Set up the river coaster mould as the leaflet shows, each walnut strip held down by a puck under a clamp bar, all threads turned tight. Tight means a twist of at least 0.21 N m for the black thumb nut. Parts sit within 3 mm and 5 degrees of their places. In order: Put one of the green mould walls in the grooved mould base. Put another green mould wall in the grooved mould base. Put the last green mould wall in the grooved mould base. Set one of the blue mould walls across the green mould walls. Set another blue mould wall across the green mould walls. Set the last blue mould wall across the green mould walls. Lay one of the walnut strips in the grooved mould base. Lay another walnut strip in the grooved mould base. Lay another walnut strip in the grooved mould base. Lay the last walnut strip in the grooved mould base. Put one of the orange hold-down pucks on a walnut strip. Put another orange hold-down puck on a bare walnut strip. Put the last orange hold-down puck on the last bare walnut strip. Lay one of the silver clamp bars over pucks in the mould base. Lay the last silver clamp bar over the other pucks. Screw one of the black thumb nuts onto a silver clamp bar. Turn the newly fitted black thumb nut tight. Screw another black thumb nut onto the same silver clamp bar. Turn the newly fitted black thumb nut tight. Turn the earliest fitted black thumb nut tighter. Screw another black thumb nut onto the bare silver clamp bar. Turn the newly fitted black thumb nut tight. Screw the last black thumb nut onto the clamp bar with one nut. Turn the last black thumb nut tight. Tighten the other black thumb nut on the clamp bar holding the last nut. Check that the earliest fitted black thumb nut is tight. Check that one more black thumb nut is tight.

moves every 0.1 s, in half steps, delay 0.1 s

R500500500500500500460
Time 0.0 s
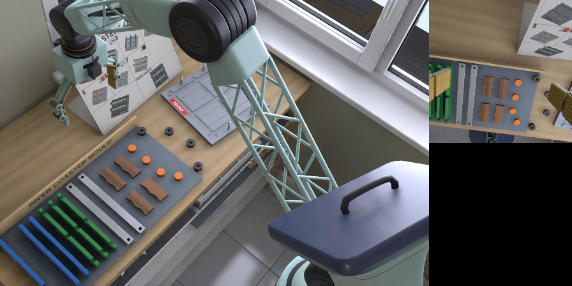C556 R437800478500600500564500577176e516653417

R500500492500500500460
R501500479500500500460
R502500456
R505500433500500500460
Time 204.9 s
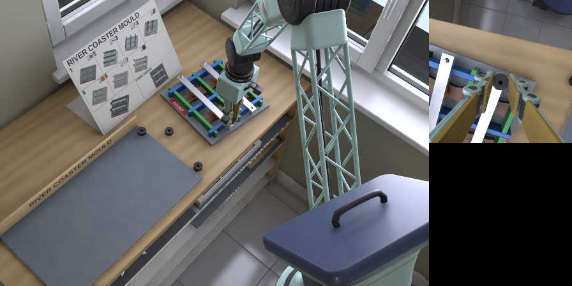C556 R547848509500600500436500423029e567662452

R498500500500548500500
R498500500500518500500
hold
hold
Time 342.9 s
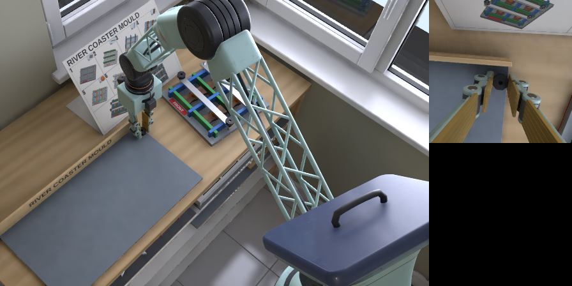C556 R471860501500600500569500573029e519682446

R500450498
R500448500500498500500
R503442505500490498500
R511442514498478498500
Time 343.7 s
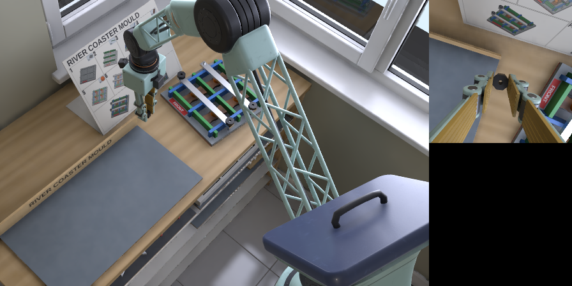C556 R476841508500600500545500589029e528673443

R558498585502430500500
R558500585504430499500
R558500585504430499500
R560500583504430499500
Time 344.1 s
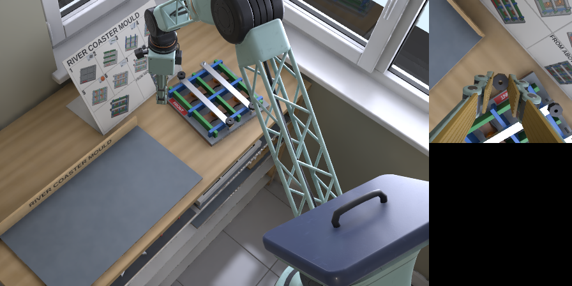C556 R490840528500600498488501599029e538678456

R558500583504430499500
R558500583504430499500
R558502585504430499500
R558502585502432500500
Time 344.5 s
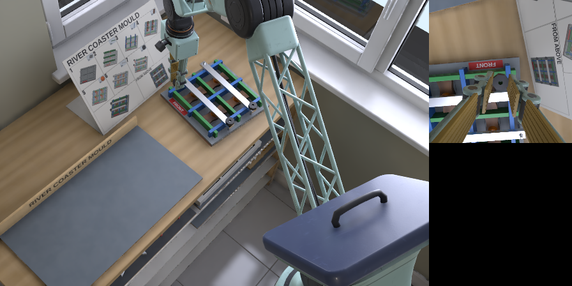C556 R502840546500600499440501580029e545684465

R558500585502432502500
R558500583504432501500
R555504580504434501500
R549506573504440499500
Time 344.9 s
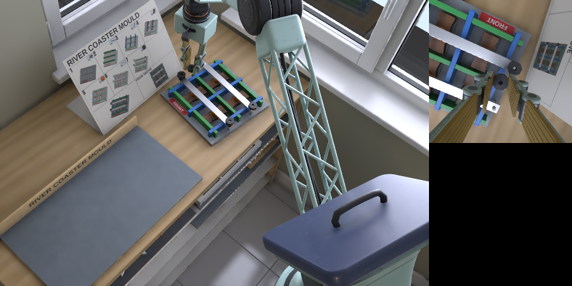C556 R513840562499600498411500546029e551690473

R542512560504448499500
R532516544504458499500
R519520529504472499500
R507520515504482499500
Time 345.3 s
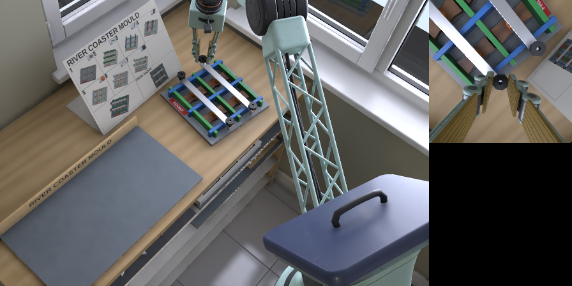C556 R522842575499600499400500509029e556698480

R501512504
R500504500502496500500
hold
hold
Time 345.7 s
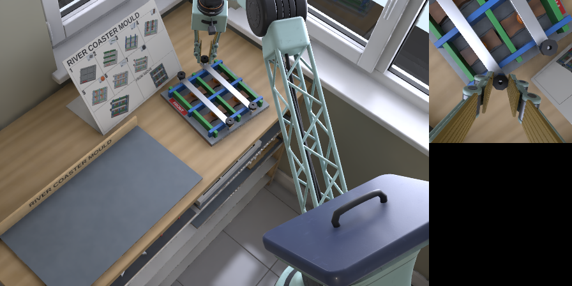C556 R523845577500600500400500500029e557699481

R500504500
R500506500
R500510500
R500508500
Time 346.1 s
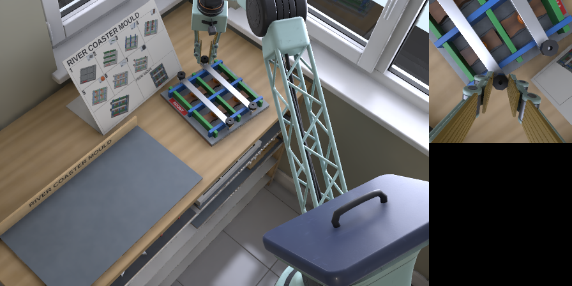C556 R523845577500600500400500500029e557700482

R500508500
R500508500
hold
hold
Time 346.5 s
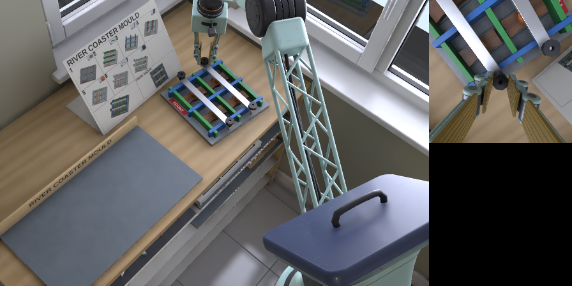C556 R523847577500600500400500500029e557700482

R500504500500534500500
R500504500500566500500
R500504500500580500500
R500504500500582500500
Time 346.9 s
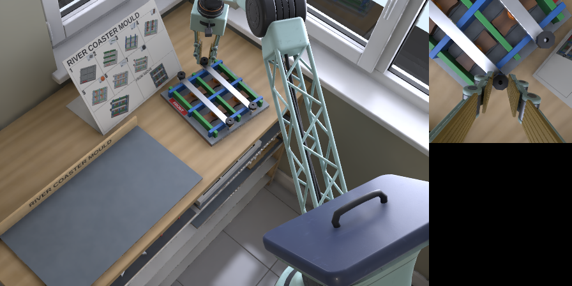C556 R523847577500600500405500530029e556700482

R500504500500584500500
R500504500500582500500
R500504500500582500500
R500504500500582500500
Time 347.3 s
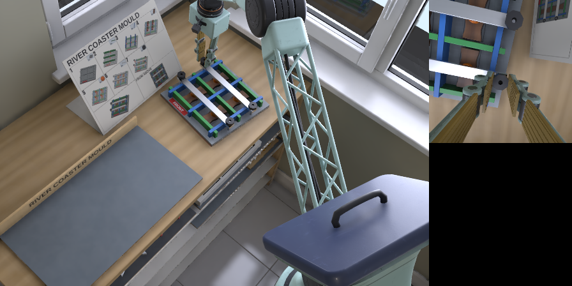C556 R523847577500600500439500579029e556700482

R500504500500582500500
R500504500500582500500
R500504500500582500500
R500504500500584500500
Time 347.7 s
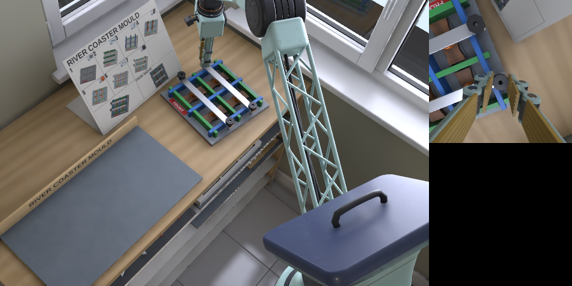C556 R523847577500600500494500600029e556701482

R500504500500584502500
R500504500500582500500
R500504500500582500500
R500504500500582500500
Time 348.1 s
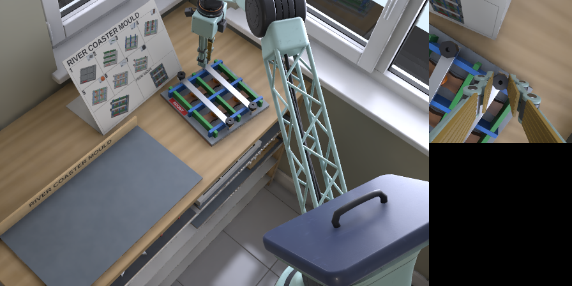C556 R523847577500600500552500585029e556701482

R500504500500582500500
R500504500500582500500
R500504500500582500500
R500504500500582500500
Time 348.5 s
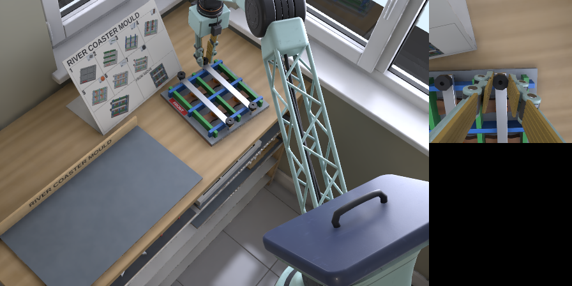C556 R523847577500600500591500540029e556701482

R500504500500582500500
R500504500500582500500
R500504500500582500500
R500504500500582500500
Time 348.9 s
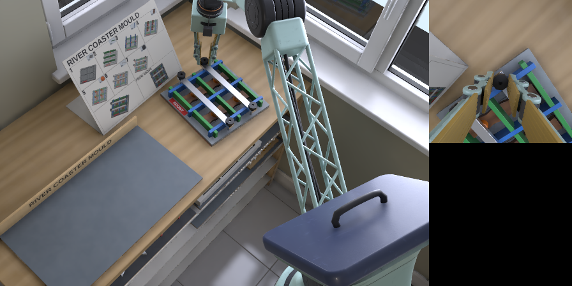C556 R523847577500600500599500489029e556701482

R500504500500582500500
R500504500502582500500
R500504500500582500500
R500504500500582500500
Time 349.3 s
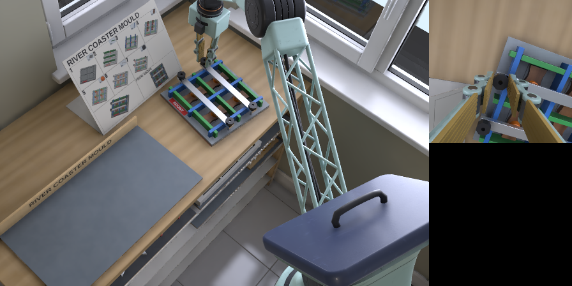C556 R523847577500600500571500429029e556701482

R500504500500582500500
R500504500500582500500
R500502500500582500500
R500502500502582500500
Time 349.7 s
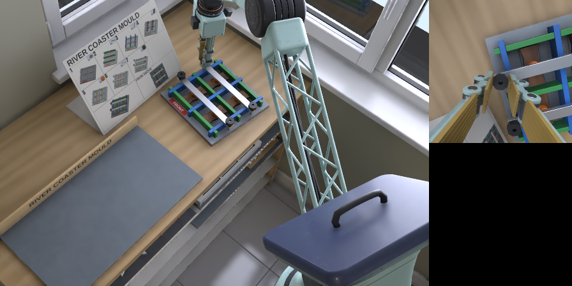C556 R523847577500600500518500402029e556701482

R500502500500582500500
R500504500500582500500
R502504500502582500500
R500504500500582500500
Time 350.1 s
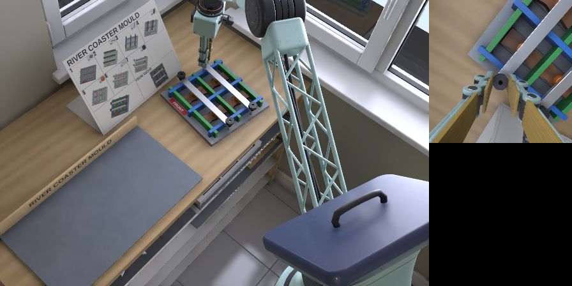C556 R523847577500600500458500409029e556701482

R500502500500580500500
R500502500500570500500
R500502500500542500500
hold
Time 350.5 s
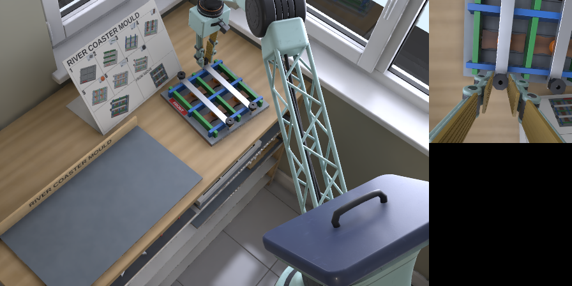C556 R523847577500600500417500444029e557701482

hold
R500502500500498500510
R500502500500498500509
hold
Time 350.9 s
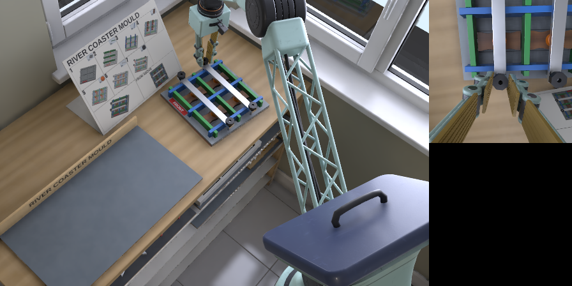C556 R523848577500600500416500446035e556701482

R500500500
hold
R500500500500476500500
R500500500500442500500
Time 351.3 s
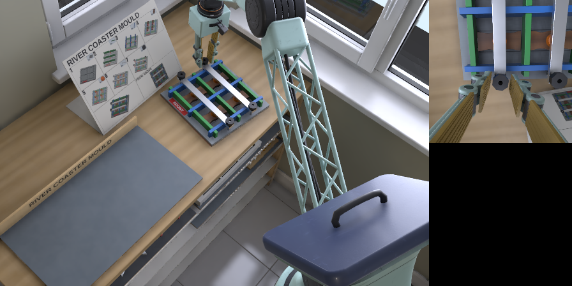C556 R523848577500600500417500444038e556701482

R500500500500422500500
R500500500500418500500
R500500500500418500500
R500500500500416500500
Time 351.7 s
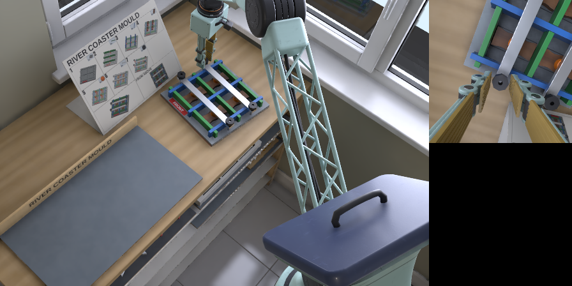C556 R523848577500600500460500408038e556701482

R500500500500416500500
R500500500500418500500
R500500500500418500500
R500500500500418500500
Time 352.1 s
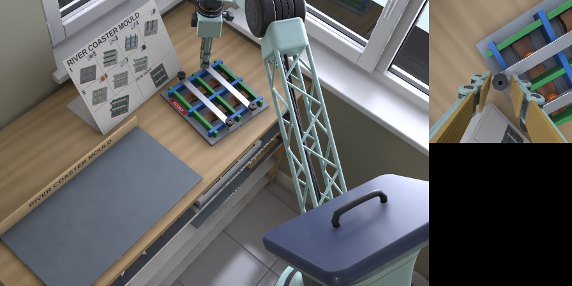C556 R523848577500600500520500402038e556701482

R500500500500418500500
R500500500500416500500
R500500502500416500500
R500500502500418500500
